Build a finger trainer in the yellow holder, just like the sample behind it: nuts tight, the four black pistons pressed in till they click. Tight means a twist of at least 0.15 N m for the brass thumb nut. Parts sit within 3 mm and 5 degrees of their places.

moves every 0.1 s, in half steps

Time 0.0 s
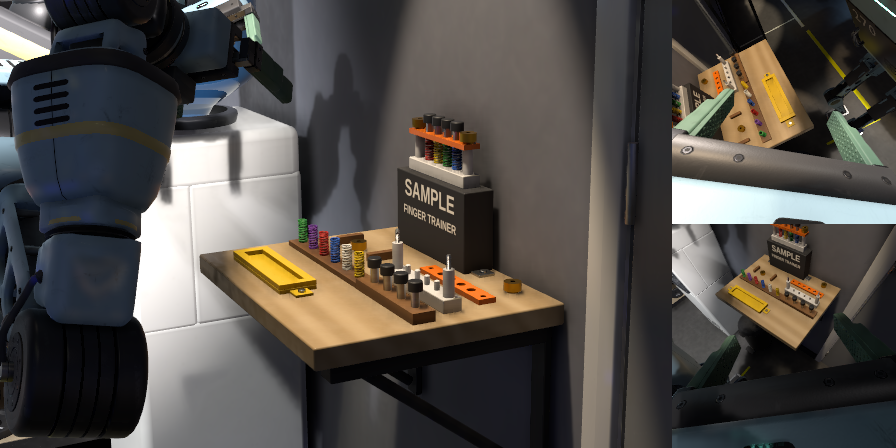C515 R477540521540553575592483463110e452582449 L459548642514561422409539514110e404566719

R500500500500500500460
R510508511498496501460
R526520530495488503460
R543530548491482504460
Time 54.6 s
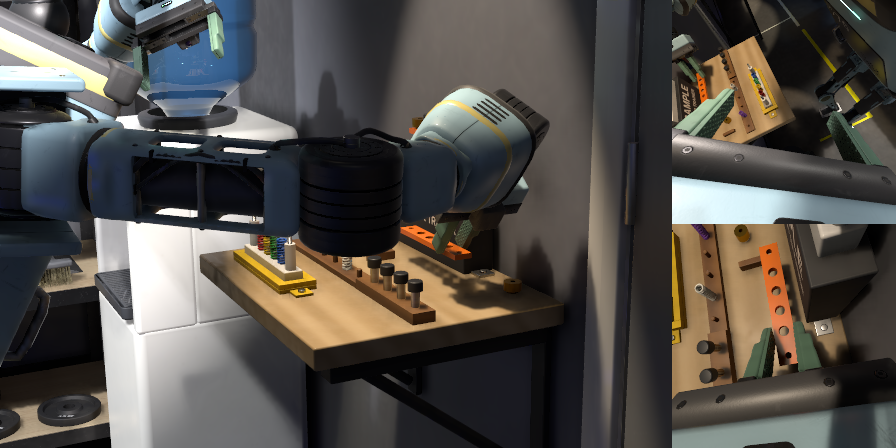C515 R538598594477578558593499538023e505561501 L445548650514561422409539514110e387565722

R499490498
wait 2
R500500500
hold
R498496501
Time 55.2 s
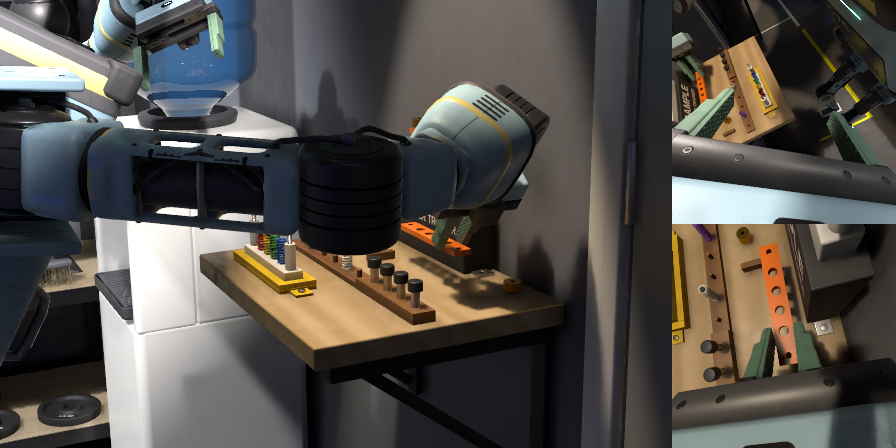C515 R538598593477578558593499538023e505560501 L445548650514561422409539514110e387565722

R492478502e497484495
R479460502e497474490
R451462504
R422480509
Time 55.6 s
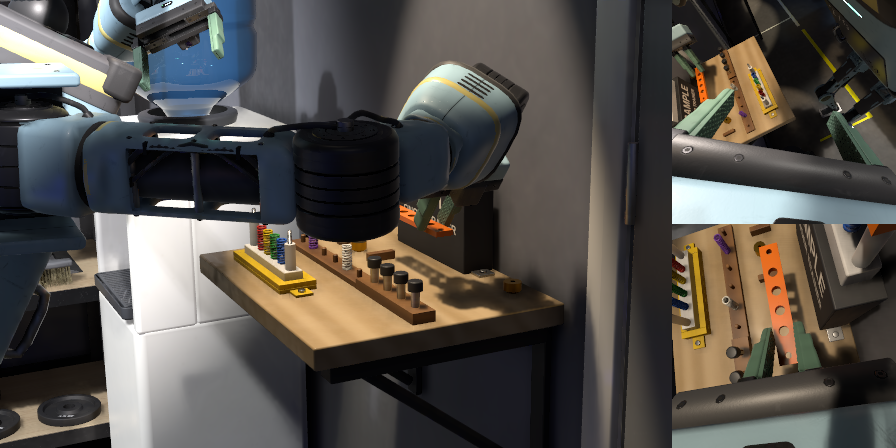C515 R530591594477578558593499538023e504556499 L445548650514561422409539514110e386565722

R411486510
R408490511498498501500
R408492511
R408492511
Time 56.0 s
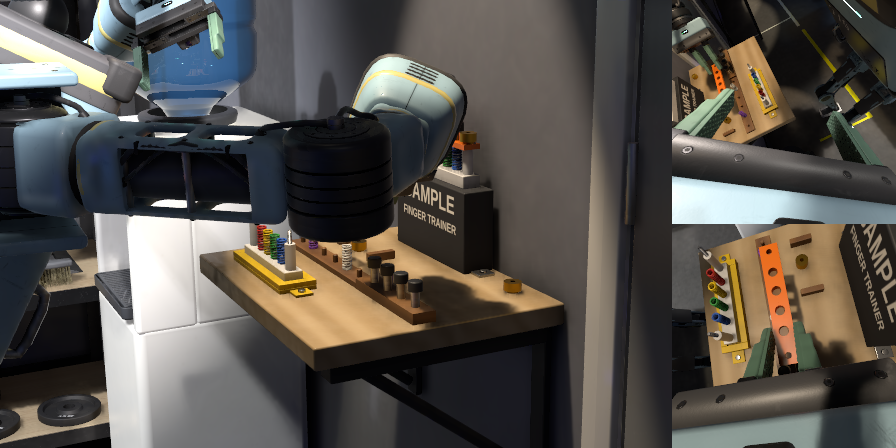C515 R510589597477579557592500538023e503555494 L445548650514561422409539514110e386565722

R409490509e496482491
R413490509
R431492509
R452498506
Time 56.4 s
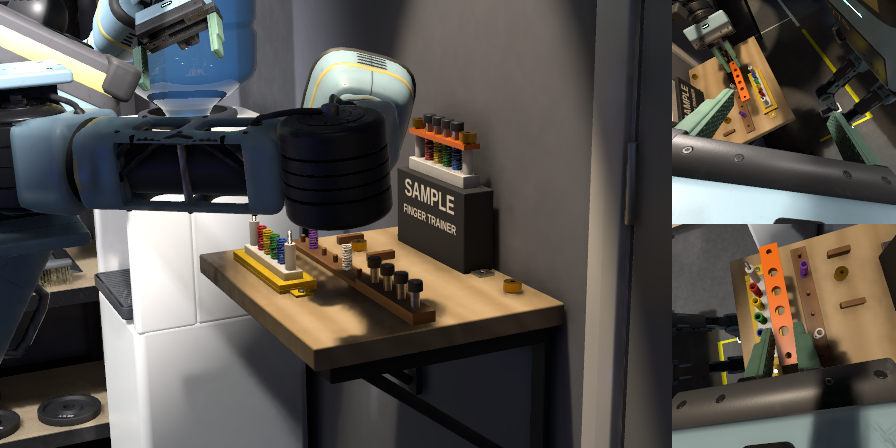C515 R493587600476579557592500538023e502552492 L445548650514561422409539514110e386565722

R475498503500500500500
R491498500
hold
R500500500
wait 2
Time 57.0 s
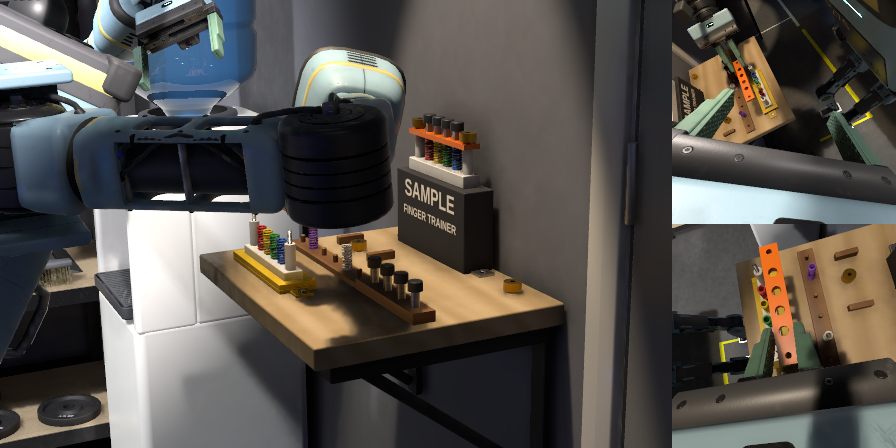C515 R491587600477579557592499538023e502551492 L445548650514561422409539514110e386565722

R485504496
R471508494500498500500
R469508491
R478508491
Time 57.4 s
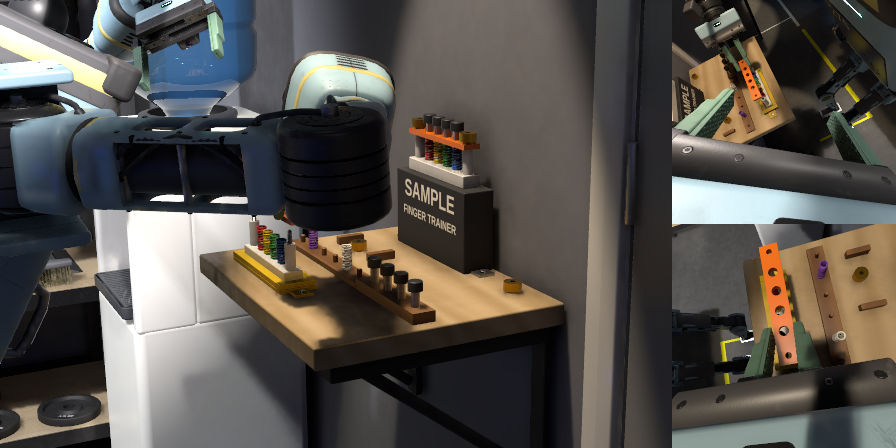C515 R486588599476579557592499539023e502552491 L445548650514561422409539514110e386565722

R488508493
R495510498
R498510501
R501510502
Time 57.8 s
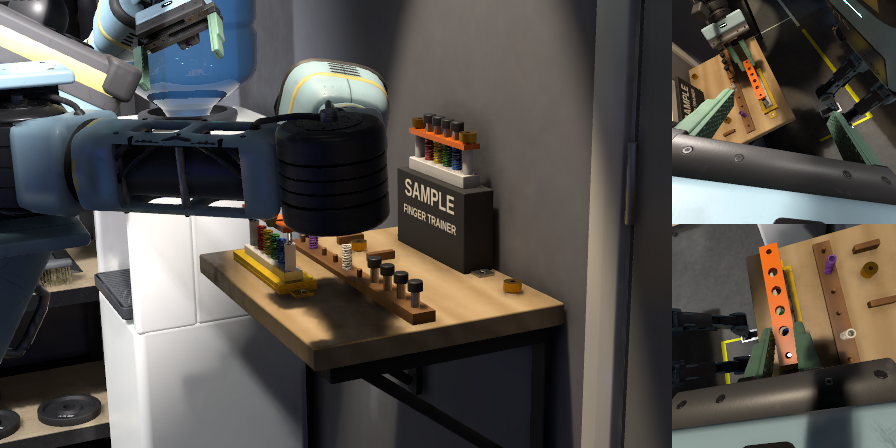C515 R485591598476579557592500539023e501553491 L445548650514561422409539514110e386565722

hold
R500502500
hold
hold
R500508500
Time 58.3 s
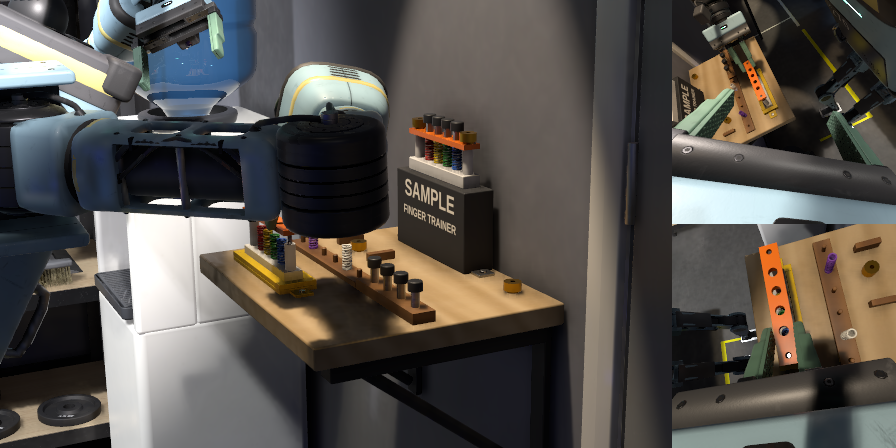C515 R485591598476579557592499539023e501553491 L445548650514561422409539514110e386565722

R500516500
R500516500
R502512499
hold
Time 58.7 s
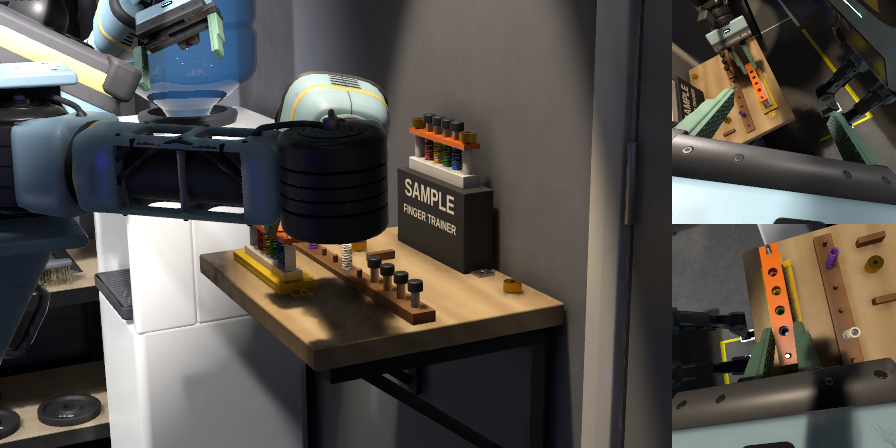C515 R485594598476579557592500539023e501555491 L445548650514561422409539514110e386565722

R500502500
hold
hold
R500500500500500500511
hold
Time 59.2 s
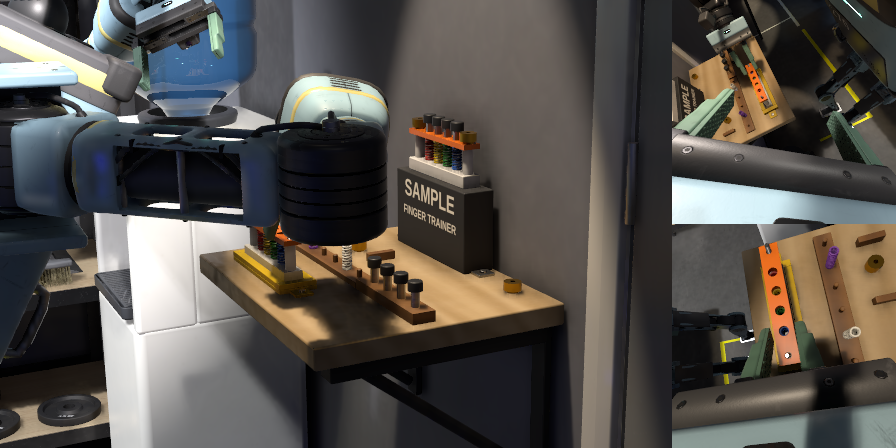C515 R485595598476578557592499539033e501555490 L445548650514561422409539514110e386565722

hold
hold
R503492505500502500504
R509480514500508500500
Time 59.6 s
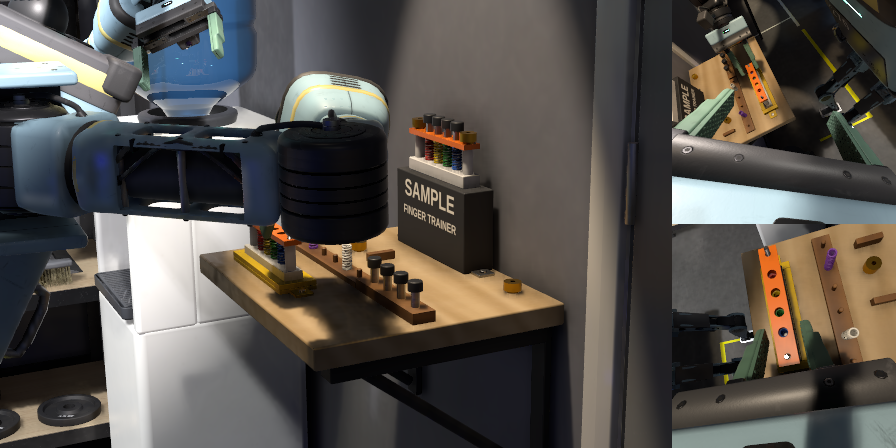C515 R485593599477578558593500538038e501555491 L445548650514561422409539514110e386565722

R515476522500516500500
R522486532500526500500e509480522
R525496539499534498500e511482528
R529500542501538497500e510482535
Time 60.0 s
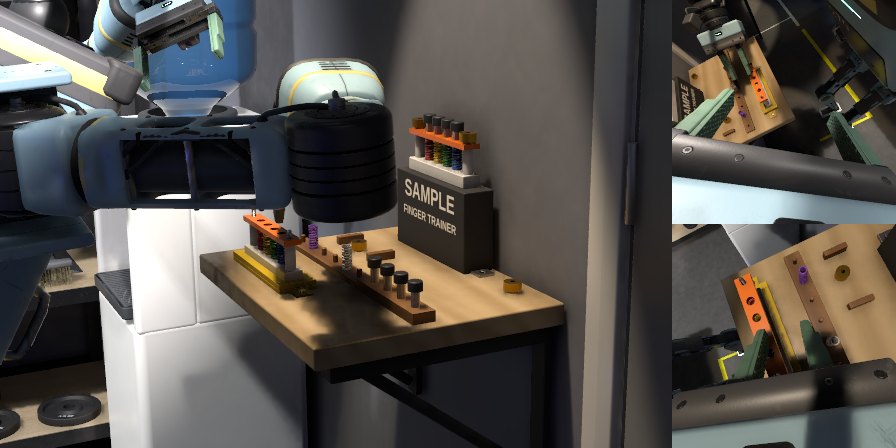C515 R490591606490578561598499518038e503551496 L445548650514561422409539514110e387565722

R531500545502538499500
R533500544500538500500
R532500542500538500500
R532500542502538499500
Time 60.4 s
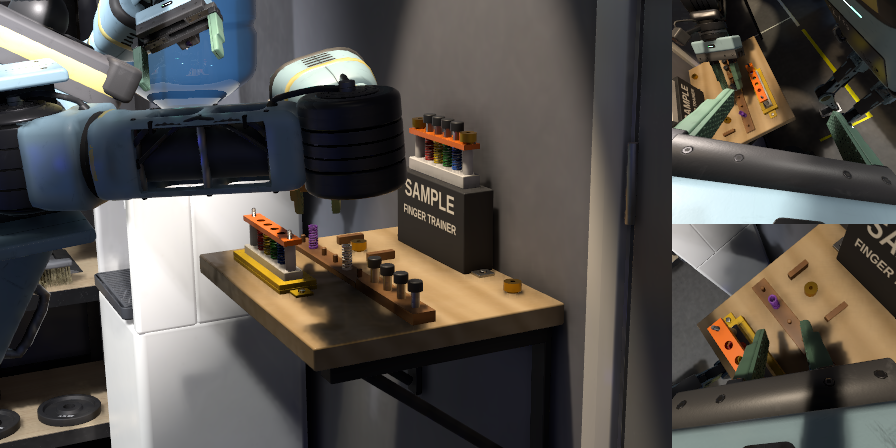C515 R496591614505578562600499493038e506549505 L445548650514561422409539514110e387565722

R532500542502538499500
R529498542500536500500
R529498542500536500500
R530500539502538499500e503488556
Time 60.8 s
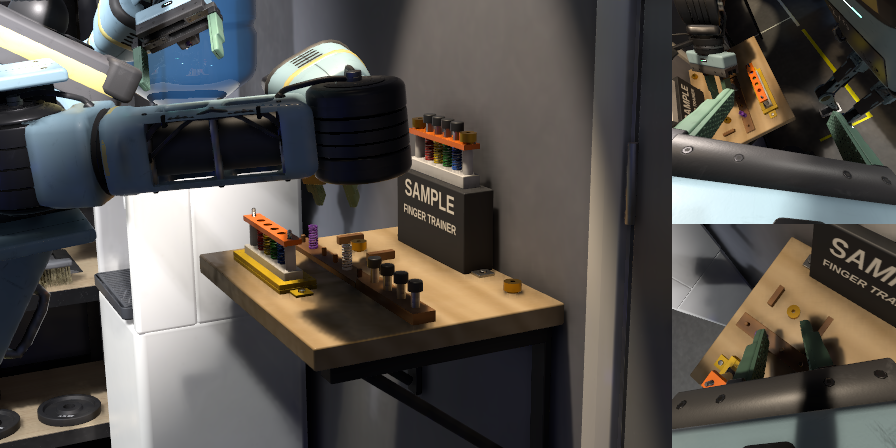C515 R504590625523578558593500463038e507548517 L445548650514561422409539514110e387565722

R527502533502538499500e501492557
R522504527499538498500e500496555
R518514524500532500500e498504552
R521522530502524499500
